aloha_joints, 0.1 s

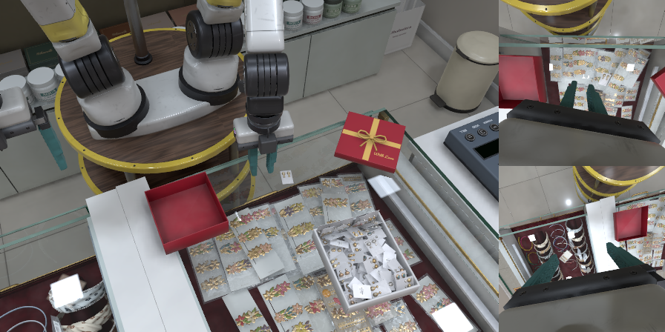R joints 2 2 -13 89 -9 87 -14, 469 -319 290, 0 0 -100, 0 100 0, 110. L joints -2 11 11 120 -14 52 9, 472 102 76, 0 0 -100, 21 98 0, 25. Camera 1000 -177 861, -55 26 -79, 42 91 0
[-0.038, 0.184, 0.190, 2.098, -0.242, 0.914, 0.162, 0.22, 0.033, 0.029, -0.219, 1.546, -0.149, 1.527, -0.248, 1.00]

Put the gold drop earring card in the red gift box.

[-0.028, 0.187, 0.185, 2.103, -0.244, 0.905, 0.141, 0.38, 0.033, 0.030, -0.219, 1.545, -0.149, 1.527, -0.248, 1.00]
